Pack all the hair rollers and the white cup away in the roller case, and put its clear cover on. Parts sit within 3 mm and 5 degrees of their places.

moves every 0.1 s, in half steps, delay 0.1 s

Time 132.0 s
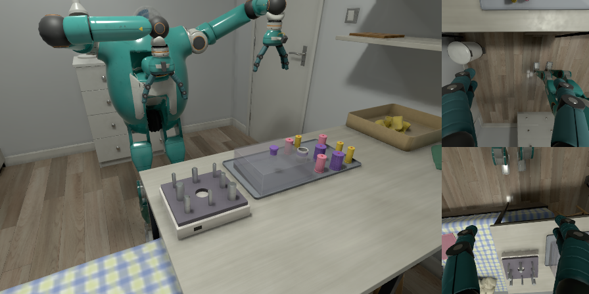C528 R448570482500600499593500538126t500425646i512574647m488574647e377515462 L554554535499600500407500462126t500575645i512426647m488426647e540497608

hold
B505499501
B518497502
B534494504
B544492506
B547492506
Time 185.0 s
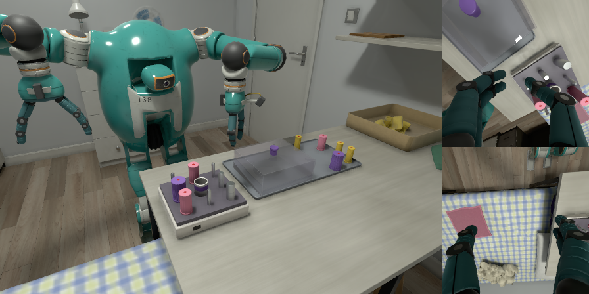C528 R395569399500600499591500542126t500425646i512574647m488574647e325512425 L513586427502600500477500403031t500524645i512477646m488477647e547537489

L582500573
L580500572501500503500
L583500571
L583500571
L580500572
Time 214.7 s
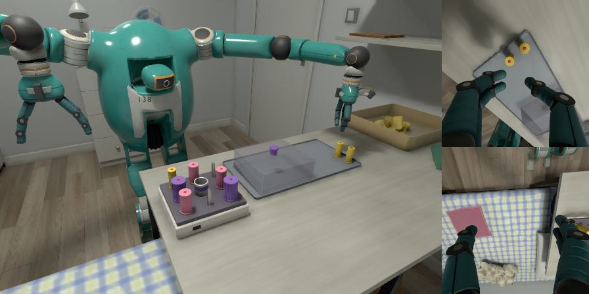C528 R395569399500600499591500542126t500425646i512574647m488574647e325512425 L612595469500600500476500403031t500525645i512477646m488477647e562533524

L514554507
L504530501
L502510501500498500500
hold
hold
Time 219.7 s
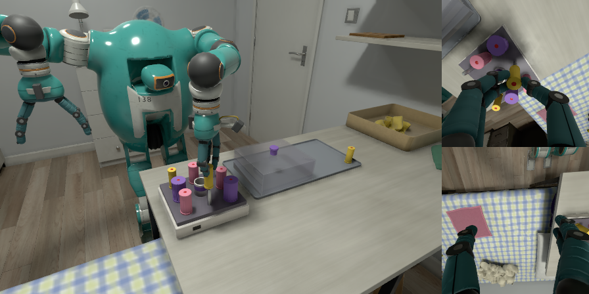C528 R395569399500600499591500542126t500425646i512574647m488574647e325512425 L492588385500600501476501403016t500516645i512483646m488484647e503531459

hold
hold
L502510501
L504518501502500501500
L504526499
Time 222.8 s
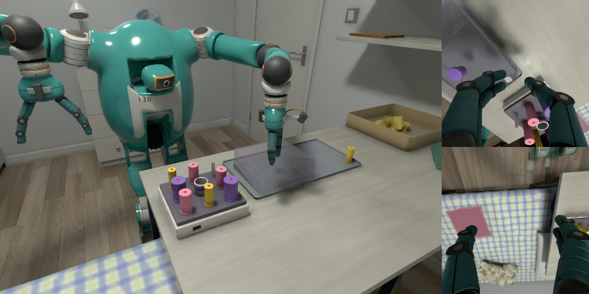C528 R395569399500600499591500542126t500425646i512574647m488574647e325512425 L540593411506600498471500404030t500524646i512477646m488477647e543537485

L588512556499502497500
L592512557499502497500
L590512556499502497500
L590514556499504496500
L591514555
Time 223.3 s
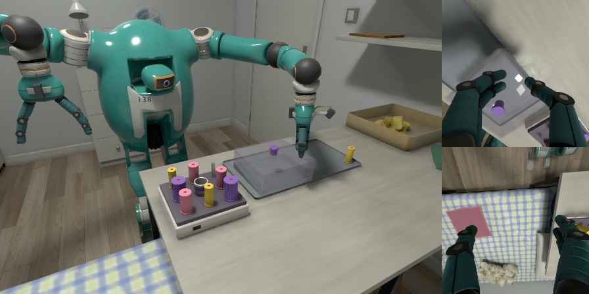C528 R395569399500600499591500542126t500425646i512574647m488574647e325512425 L565596427508600497469499405030t500524646i512477646m488477647e554537502

L593514555499502497500
L592514557499502496500
L591516555499504496500
L589518554
L591518555499502497500
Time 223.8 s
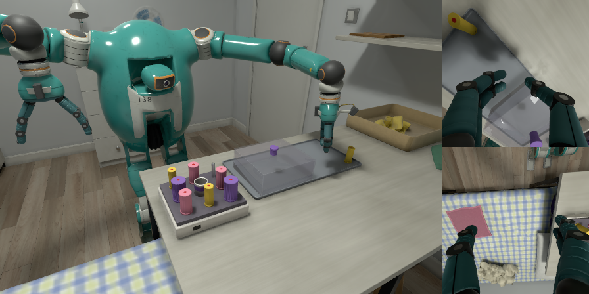C528 R395569399500600499591500542126t500425646i512574647m488574647e325512425 L591600442511599496466500406030t500524646i512477646m488477647e559536514

L591516555498502495500
L591518555499504496500
L586520551499504496500
L570516541
L548512531
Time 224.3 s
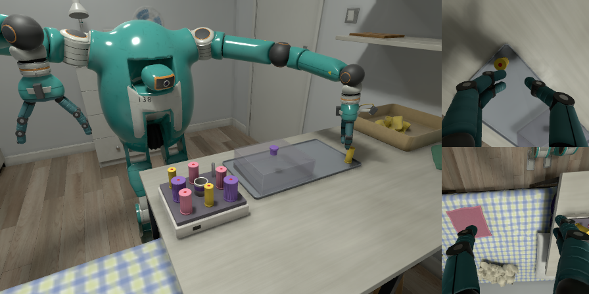C528 R395569399500600499591500542126t500425646i512574647m488574647e325512425 L615605457513599494463500407030t500524646i512477646m488477647e560538518

L524506515
hold
hold
L498500499501500498500
L500500500
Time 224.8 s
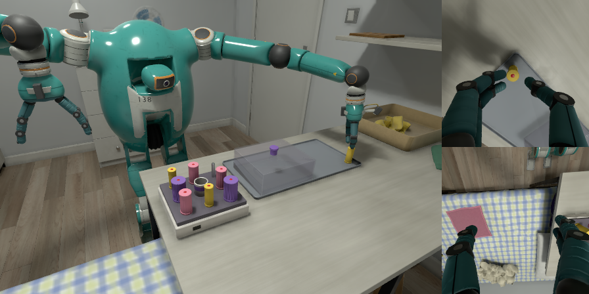C528 R395569399500600499591500542126t500425646i512574647m488574647e325512425 L620606460514599494463500407030t500524646i512477646m488477647e559539516

L502508501
L504522499501500503500
L506532500
L506532500501500503500
L504524501501500503500t500494500i500504501m500506500
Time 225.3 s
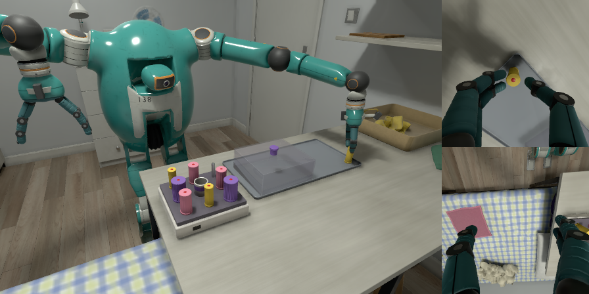C528 R395569399500600499591500542126t500425646i512574647m488574647e325512425 L621611460513599495463500407030t500524646i512477646m488477647e558542512

L500512500
Lt500494500i500505500m500506500
Lt500494500i500506500m500506500
Lt500494500i500506500m500506500
Lt500498499i500501499m500502499
Lt500495497i500504498m500505498
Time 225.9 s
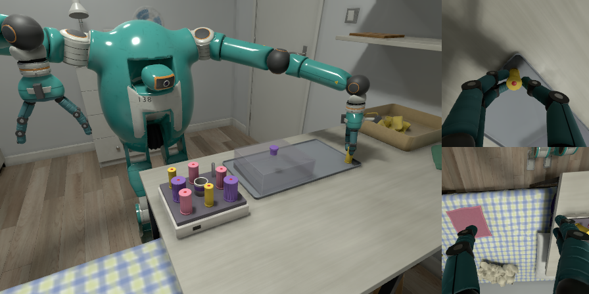C528 R395569399500600499591500542126t500425646i512574647m488574647e325512425 L621614460512599495463500407018t500518646i512482648m488483648e557543509

L499490497t500490496i500507497m500508497
L491468495499500497500t500488495i500509497m500509496
L472450490
L446442484m500510497
L425442477
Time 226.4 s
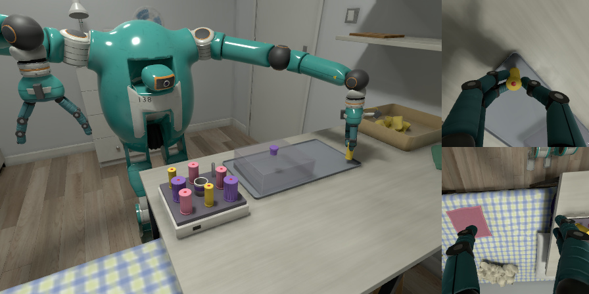C528 R395569399500600499591500542126t500425646i512574647m488574647e325512425 L618607459513599495463500407016t500516645i512483647m488484647e559540516

L414450473
L407456470
L405462469
L402464466
L402468466
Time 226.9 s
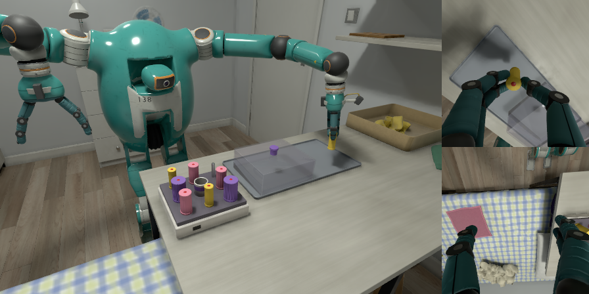C528 R395569399500600499591500542126t500425646i512574647m488574647e325512425 L595594451514599495463501407016t500516645i512483647m488484647e562532525

L400474465
L400478465
L400480465501500503500
L400484465
L400488465
